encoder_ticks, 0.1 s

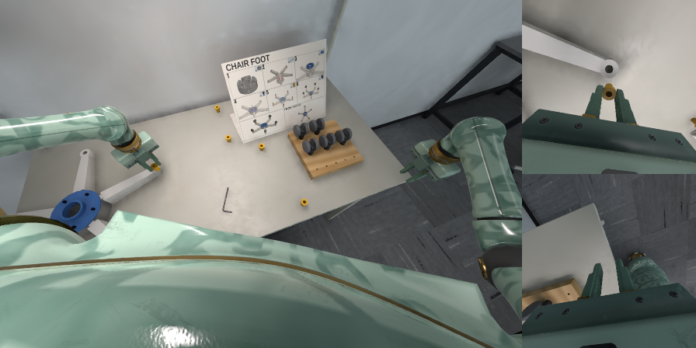R joints 31 39 -14 81 86 -125 114, 474 -427 92, 0 0 -100, -91 -42 0, 24. L joints 58 80 -85 105 94 -72 -71, 351 451 80, 0 0 -100, 86 -50 0, 22. Torso joints 380. Base. Camera 114 12 617, 45 9 -89, 19 -98 0
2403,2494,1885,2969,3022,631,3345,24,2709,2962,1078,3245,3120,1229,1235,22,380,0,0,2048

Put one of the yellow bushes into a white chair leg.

2403,2494,1885,2969,3022,631,3345,24,2693,2967,1071,3263,3002,1249,1296,0,380,0,0,2048
